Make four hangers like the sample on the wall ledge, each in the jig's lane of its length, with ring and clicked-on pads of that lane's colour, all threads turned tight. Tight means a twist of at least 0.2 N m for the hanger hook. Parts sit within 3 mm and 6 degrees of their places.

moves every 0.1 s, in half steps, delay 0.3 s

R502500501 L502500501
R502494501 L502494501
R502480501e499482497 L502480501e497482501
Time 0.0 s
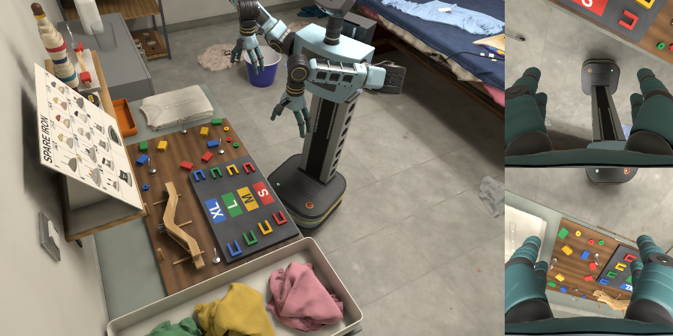C548 R500684557500600500575500433112t519434631i519566631m481566631r481434631e490644632 L540693479500600500425500567112t519566631i519434631m481434631r481566631e615651485

R503462502e499464497 L503462502e497464501
R503446502e501448498 L503446502e497450501
R503436502e502444497 L503436502e496446502
R502438501e502444497 L502438501e496448502
R502446501e499448497 L502446501e497450501
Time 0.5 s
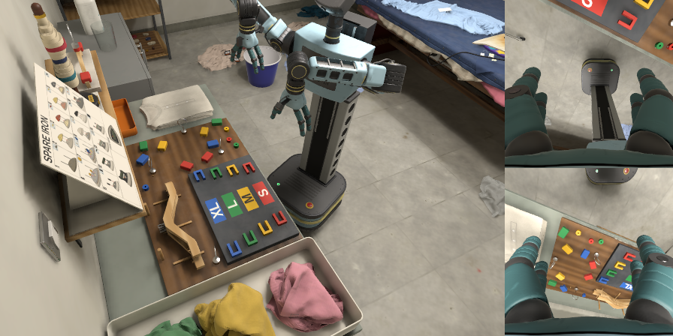C548 R500681557500600500575500433112t519434631i519566631m481566631r481434631e490641632 L539690479500600500425500567112t519566631i519434631m481434631r481566631e615648485

R502458501e497452498 L502456501e499452497
R502472501e496462500 L502472501e500462496
hold
hold
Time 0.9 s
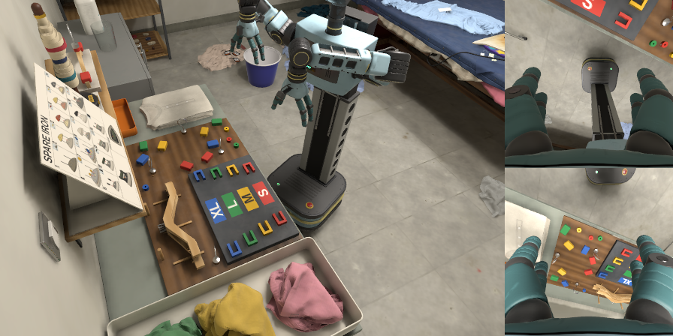C548 R500670558500600500575500433112t519434631i519566631m481566631r481434631e491632632 L540680479500600500425500567112t519566631i519434631m481434631r481566631e615639486

hold
hold
hold
B502502498
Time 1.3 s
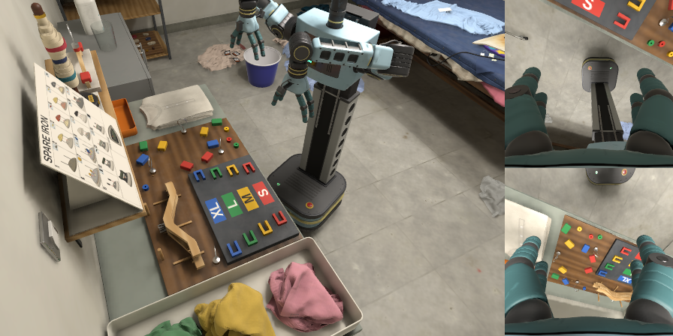C548 R500667557500600500575500433112t519434631i519566631m481566631r481434631e490627632 L540677479500600500425500567112t519566631i519434631m481434631r481566631e615634485

B507507494
R503498499 L503498499 B515513489
B523519484
B530526478
B536531473
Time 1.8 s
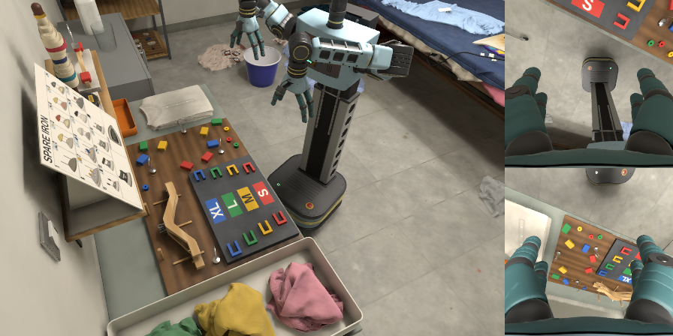C548 R500667557500600500574500433112t519434631i519566631m481566631r481434631e491627629 L538676478500600500426500568112t519566631i519434631m481434631r481566631e613634481

B541535469
B546539467
B549542464
B552543462
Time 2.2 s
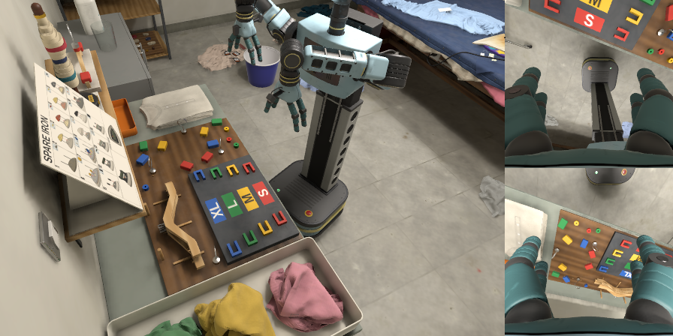C548 R497667547500600500570500428112t519434631i519566631m481566631r481434631e493627621 L531676466500600500430500572112t519566631i519434631m481434631r481566631e607634467

B553544461
B553544461
B551543462
B549541464
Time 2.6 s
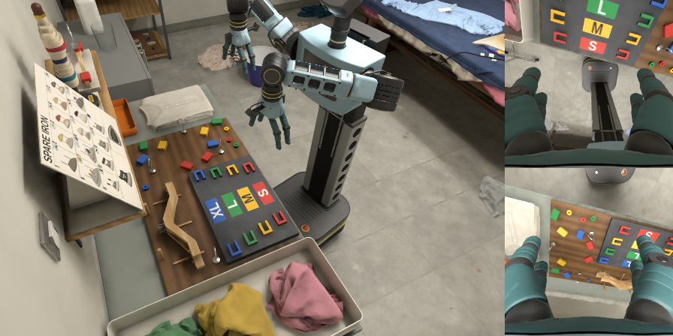C548 R492667530500600500562500421112t519434631i519566631m481566631r481434631e495627605 L517676446500600500438500579112t519566631i519434631m481434631r481566631e592634439

B546539466
B542535469
B536531473
B529525478
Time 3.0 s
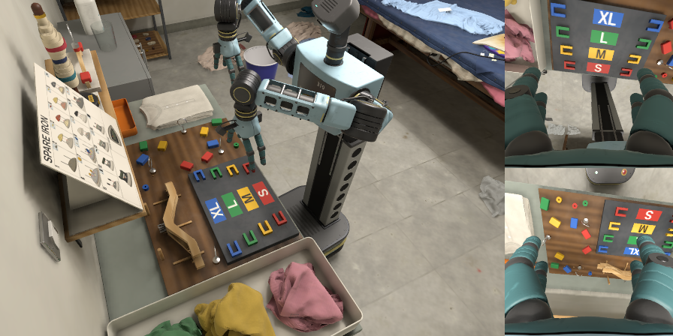C548 R484667513500600500552500415112t519434631i519566631m481566631r481434631e495627588 L499677427500600500448500585112t519566631i519434631m481434631r481566631e573634412

B522520483
B515513489
B508507494
hold
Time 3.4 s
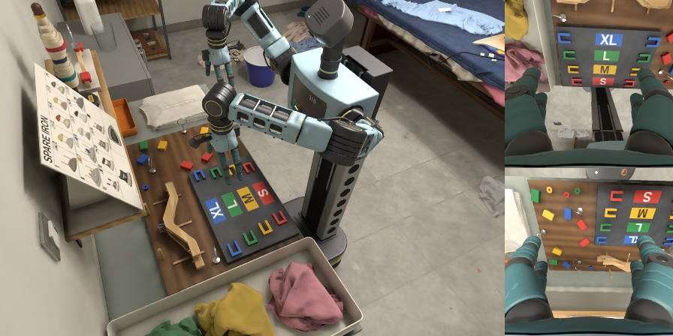C548 R476667501500600500545500410112t519434631i519566631m481566631r481434631e495627574 L483677413500600500456500590112t519566631i519434631m481434631r481566631e555634391

hold
hold
hold
hold
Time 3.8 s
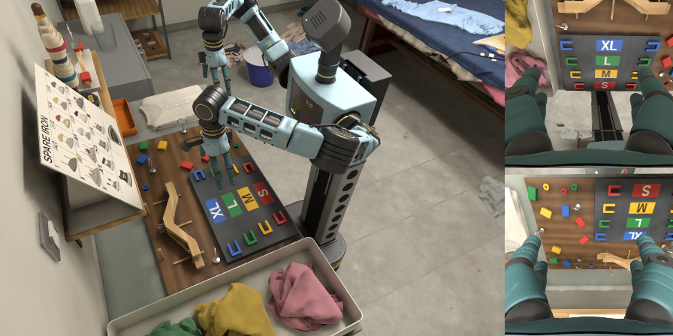C548 R475667499500600500543500410112t519434631i519566631m481566631r481434631e494627572 L481676411500600500457500590112t519566631i519434631m481434631r481566631e553634388

hold
hold
hold
hold
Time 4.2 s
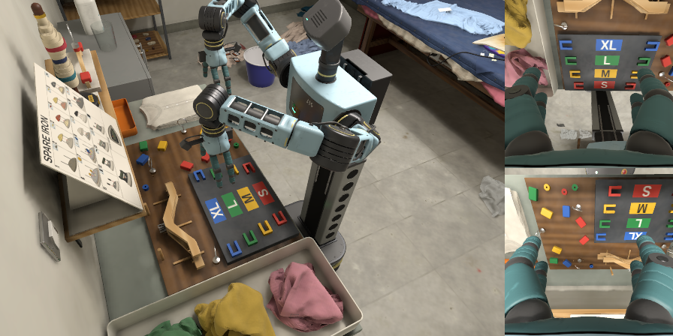C548 R475667500500600500543500410112t519434631i519566631m481566631r481434631e494627572 L481676412500600500457500590112t519566631i519434631m481434631r481566631e553634389

R501498503
R498496511498504499500
R492490528494512498500
R486484548489520495500e519518545
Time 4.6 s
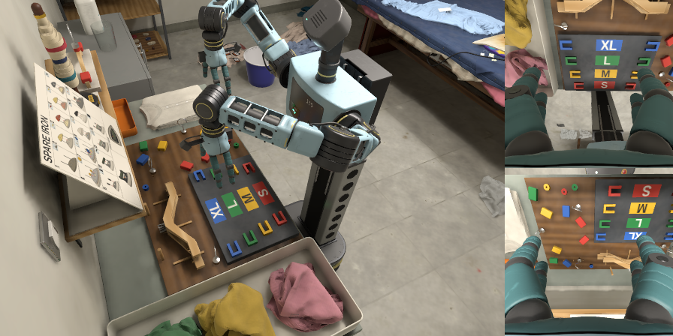C548 R475667500500600500543500410112t519434631i519566631m481566631r481434631e494627572 L481676412500600500457500590112t519566631i519434631m481434631r481566631e553634389

R482482569484526492500e529528563
R483482586477532488500e536542575
R487486596469534482500e538564586
R493494597463534476500e536586589
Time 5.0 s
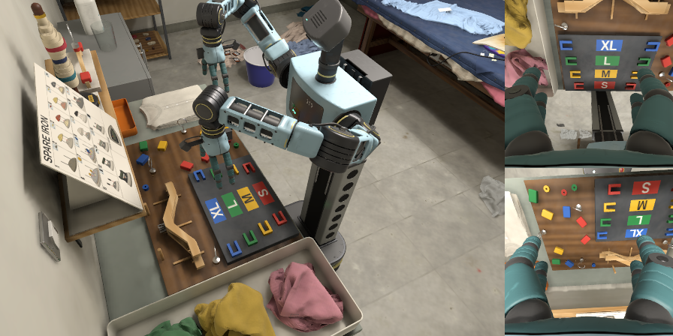C548 R473665503501600497538496407112t519434631i519566631m481566631r481434631e495629576 L480676411500600500457500590112t519566631i519434631m481434631r481566631e553634389

R500508590455528469500e529608582
R509520572450518463500e514632568
R518530542445504460500e497646546
R527534510444488458500e474656514
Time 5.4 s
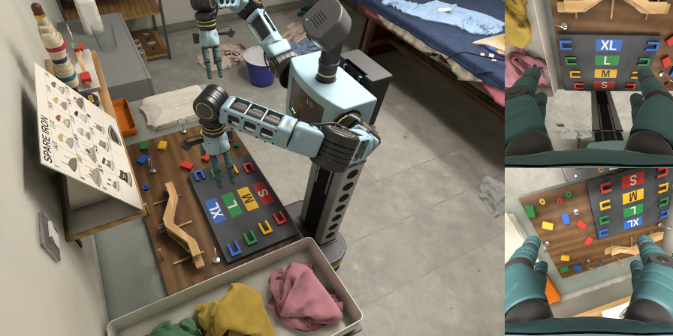C548 R470663521510596474515473405112t519434631i519566631m481566631r481434631e503644595 L481676412500600500457500590112t519566631i519434631m481434631r481566631e553634389

R537532471447470457500e450652482
R546524439452454460500e429642448
R537518408458444473500e410614415
R517516380464442489500e400582389
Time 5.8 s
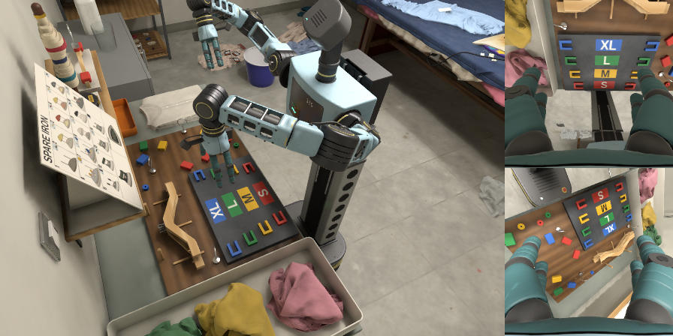C548 R472667528528580447503444417112t519434631i519566631m481566631r481434631e502665601 L481676412500600500457500590112t519566631i519434631m481434631r481566631e553634389

R498516357470448507500e399546375
R495518343477454518500e409510374
R503520341486458526500e422484377
R510522350494464532500e437466387
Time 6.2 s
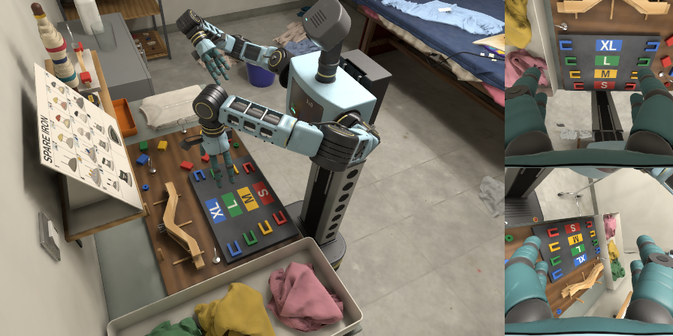C548 R478670514559557442512423437112t519434631i519566631m481566631r481434631e488687588 L480676412500600500457500590112t519566631i519434631m481434631r481566631e553634389

R511524363499472535500e449448397
R507526381503480537500e465446414
R504526401504484535500e475444427
R501524423505488534500e484452443
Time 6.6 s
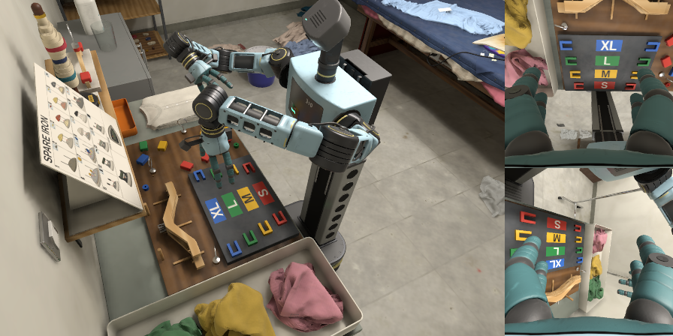C548 R478674484566561456541422453112t519434631i519566631m481566631r481434631e471684561 L480676412500600500457500590112t519566631i519434631m481434631r481566631e553634389

R499520445503492528500e490462456
R499514464503496521500e495474471
R500508481501498513500e498486485
Re499490494
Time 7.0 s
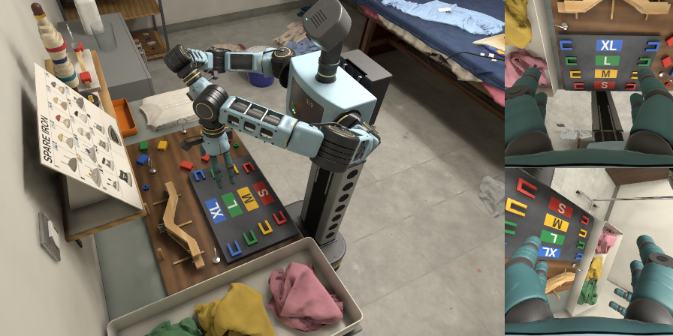C548 R479679468558573464559432457112t519434631i519566631m481566631r481434631e468677551 L481676412500600500457500590112t519566631i519434631m481434631r481566631e553634388

R500500500
hold
hold
hold
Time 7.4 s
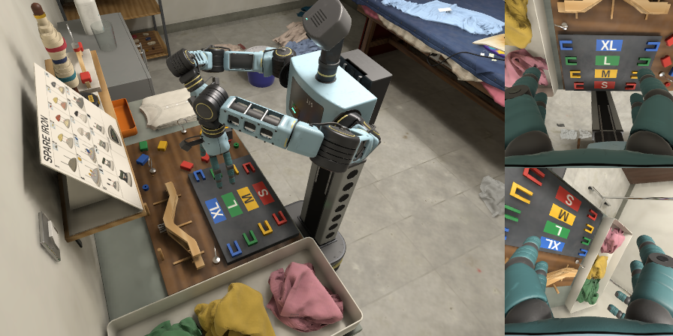C548 R479681464552579467566438457112t519434631i519566631m481566631r481434631e468673547 L481676412500600500457500590112t519566631i519434631m481434631r481566631e553634388

hold
hold
R506498502
hold
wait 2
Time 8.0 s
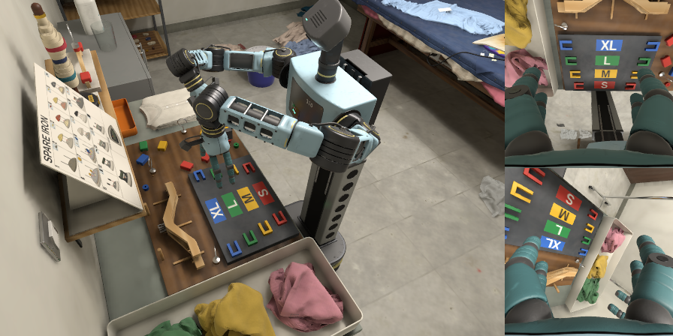C548 R479681464552579467566438457112t519434631i519566631m481566631r481434631e468673548 L481676412500600500457500590112t519566631i519434631m481434631r481566631e553634388

R502500501 L502494494500492500500t500495500i500505500m500505500r500495500
L500496486500480500500t500488500i500512500m500512500r500488500
L498532470500458500500t500488500i500512500m500512500r500488500
L496578457500438500500t500489500i500511500m500511500r500489500
L495616445500422500500t500489500i500511500m500511500r500489500
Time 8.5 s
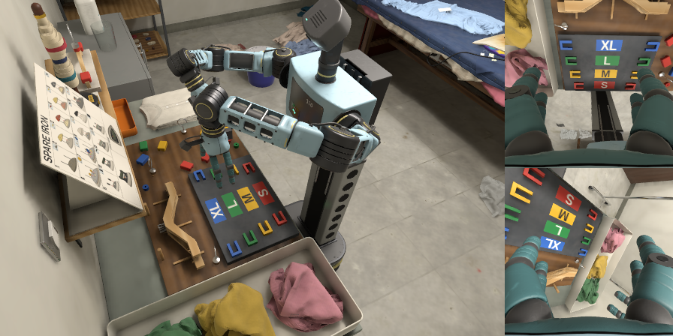C548 R479681464552579467566438457112t519434631i519566631m481566631r481434631e468673548 L480676411500600500455500589111t519563631i519436631m481436631r481564631e553634389

L495634437499414502500t500489500i500511500m500511500r500489500
L495640437499410502500t500489500i500511500m500511500r500489500e499540476
L495640437499410502500t500489500i500511500m500511500r500489500
L495638437499410502500t500489500i500511500m500511500r500489500
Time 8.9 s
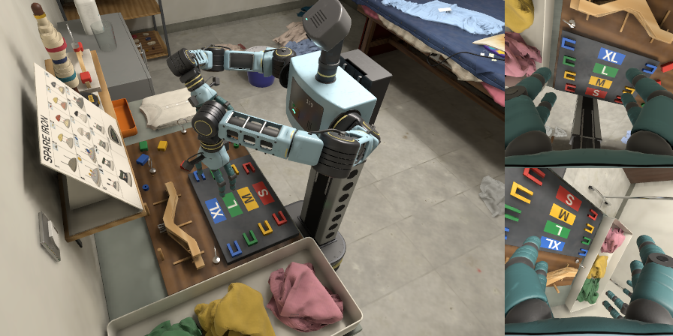C548 R479681464552579467566438457112t519434631i519566631m481566631r481434631e468673548 L479690403501600500425500566083t519548631i519450631m481450631r481550631e554640384

L495638437499412502500t500488500i500511500m500511500r500489500
L495632440499416502500t500488500i500512500m500512500r500488500e482566484
L495622447499424502500t500488500i500512500m500512500r500488500
L496598462499446502500t500494500i500511500m500511500r500488500
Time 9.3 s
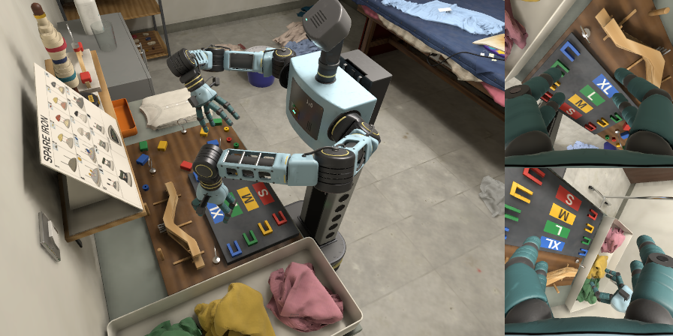C548 R479681464552579467566438457112t519434631i519566631m481566631r481434631e468673548 L478712393500600500403500523060t519537631i519461631m481461631r481539631e553645381

L498572480499468502500t500495500i500506500m500506500r500494500
L500540493t500498499i500503499m500503499r500498499
Lt500492498i500511497m500511497r500490497
Lt500499500i500502500m500502500r500498500
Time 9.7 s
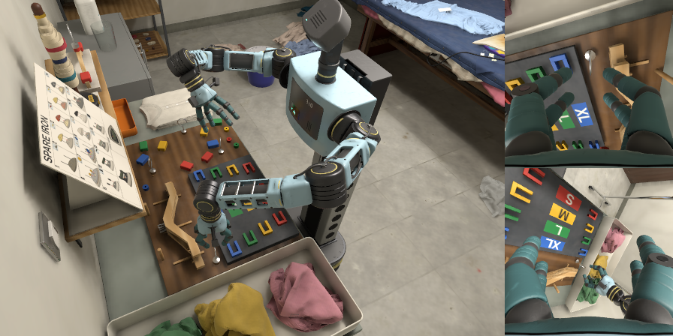C548 R479681464552579467566439457112t519434631i519566631m481566631r481434631e468673548 L477734384500600500403500478034t519523631i519474632m481474632r481526632e550655379

hold
Lt500503501i500497501m500497501
Lt500502500
Lr500501500
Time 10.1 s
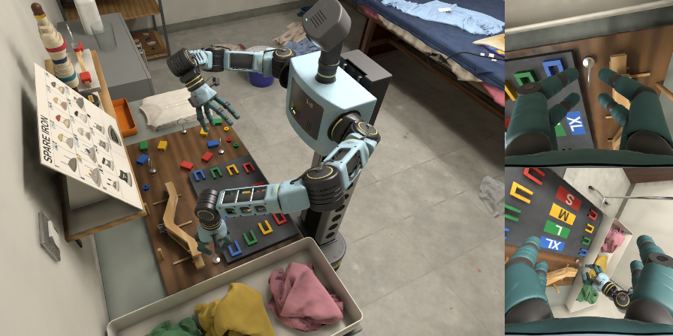C548 R479681464552579467566438457112t519434631i519566631m481566631r481434631e468673548 L477739383500600500404500472021t519518630i519481630m481481630r481519630e549658379

L503498502
L505496503
hold
hold
hold
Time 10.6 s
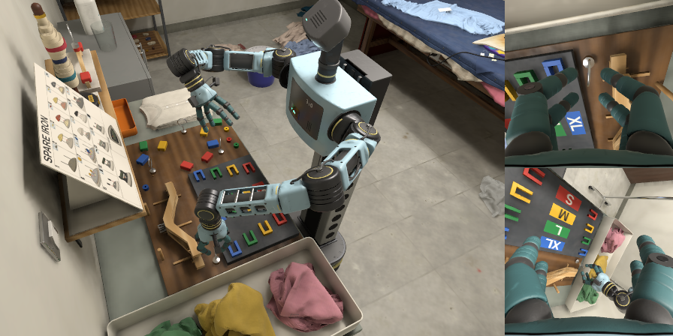C548 R479681464552579467566438457112t519434631i519566631m481566631r481434631e468673548 L477739383500600500404500472027t519522631i519479631m481479631r481522631e550658379

L503524499500504500500t500495500i500505500m500505500r500495500
L503546499500506500500e489538498
L503550499500506500500i500505500m500505500r500495500e489540498
L502538501t500495500i500505500m500505500r500495500e491534499
L502520501t500495500i500505500m500505500r500495500e494516501
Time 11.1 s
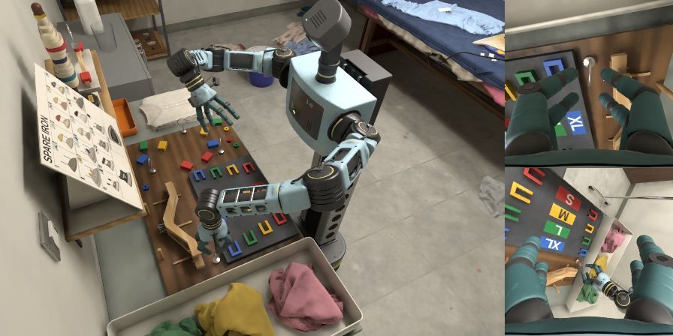C548 R479681464552579467566438457112t519434631i519566631m481566631r481434631e468673548 L477739383500600500404500473026t519521631i519479631m481479631r481521631e550658379

Li500505500m500505500r500495500
L502500501500500500500t500495500i500505500m500505500r500495500
Lt500495500i500505500m500505500r500495500
Lt500495500i500505500m500505500r500495500
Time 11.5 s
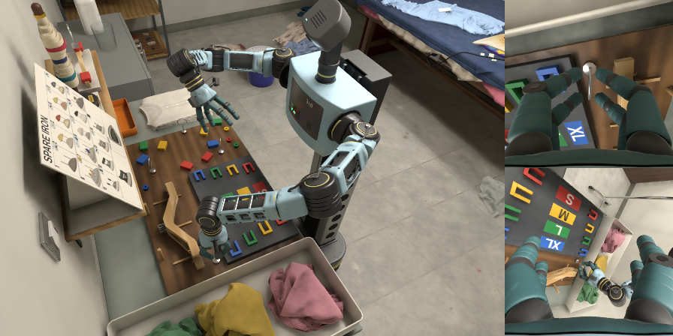C548 R479681464552579467566438457112t519434631i519566631m481566631r481434631e468673548 L477747383500600500403500475013t519514631i519485631m481485631r481515631e549664378

Lt500495500i500505500m500505500r500495500
Lt500500501i500501500m500505500r500495500
Lt500498499i500504498m500504498r500496498
hold
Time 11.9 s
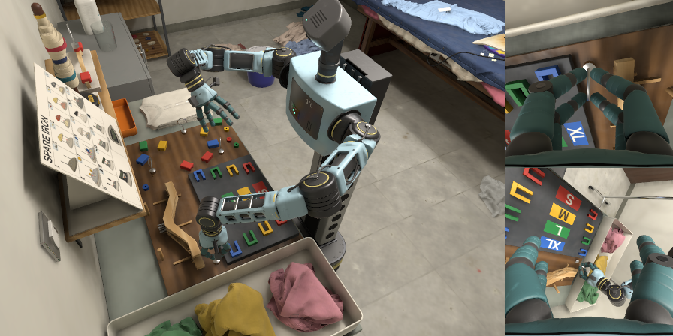C548 R479681464552579467566438457112t519434631i519566631m481566631r481434631e468673548 L477747383500600500403500475002t519509631i519491631m481491631r481509631e548664378

L502498504m500503498
L498484511r500497498
L491472525
L474472557
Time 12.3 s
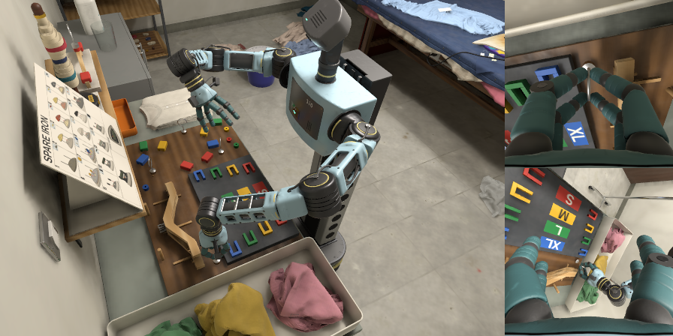C548 R479681464552579467566438457112t519434631i519566631m481566631r481434631e468673548 L477747383500600500403500475001t519508631i519491631m481492631r481509631e548664378

L458480589
L445490617
L439494630
L440494628
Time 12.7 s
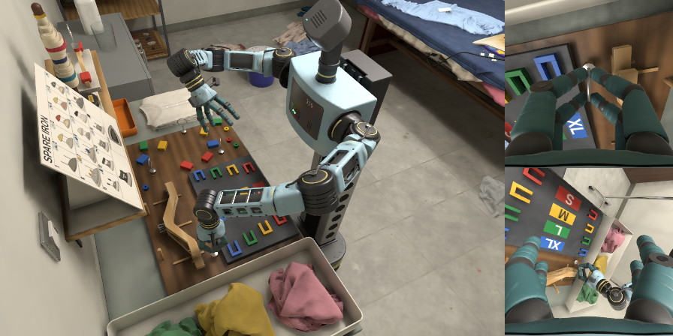C548 R479681464552579467566439457112t519434631i519566631m481566631r481434631e468673548 L474743388500600500403500475001t519508631i519491631m481492631r481509631e547662379

L448496616
L464506586
L477516554
L490520527
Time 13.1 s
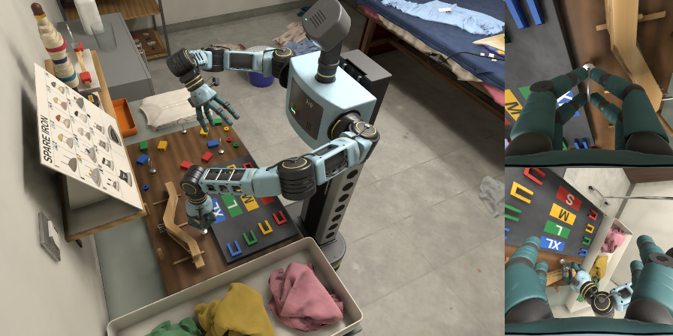C548 R479681464552579467566438457112t519434631i519566631m481566631r481434631e468673548 L462742412501600500403501475001t519508631i519491631m481492631r481509631e532664393

L496520510
L502516501
L504512500
L504506500
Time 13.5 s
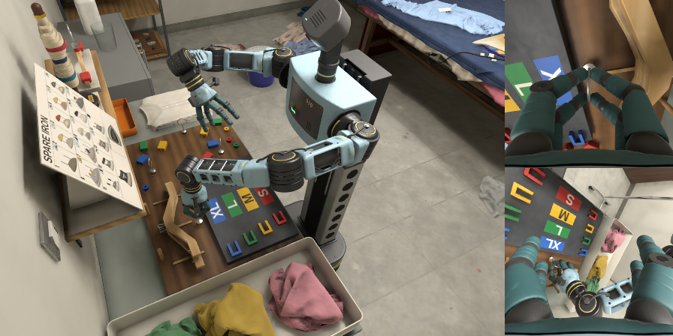C548 R479681464552579467566438457112t519434631i519566631m481566631r481434631e468673548 L458746420501600500403501475001t519508631i519491631m481492631r481509631e528666399

hold
L503500499
hold
hold
